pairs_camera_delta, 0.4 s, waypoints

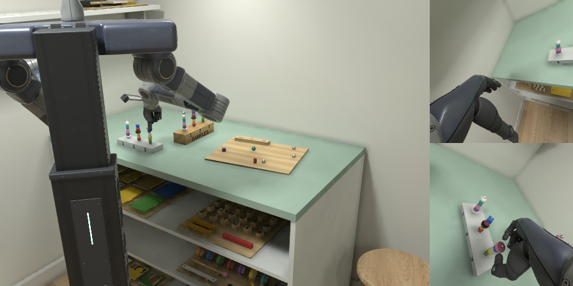R -280 -61 1803, 2 92 39, -15 -38 91, 19, tips 17 23 107, 17 71 108, 6 44 74, -10 41 66, -22 40 58. L -630 -125 1661, 2 93 36, 17 35 -92, 96, tips 15 12 123, 21 -106 124, 4 -106 125, -13 -107 122, -28 -104 102. Base. Camera 683, -2 -93 -36

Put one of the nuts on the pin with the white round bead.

R: position x=+2 y=-17 z=-8 rotation rx=-0.1 ry=-0.5 rz=-0.2 grip=-5 thumb thumb_x=+0 thumb_y=+4 thumb_z=+0 index index_x=+0 index_y=-4 index_z=+0 middle middle_x=-1 middle_y=+0 middle_z=+1 ring ring_x=+0 ring_y=+0 ring_z=+0 little little_x=+1 little_y=-1 little_z=+1 | L: position x=+0 y=+0 z=+0 rotation rx=+0.1 ry=+0.0 rz=+0.0 | base forward=+0 left=+0 turn_left=+0.0
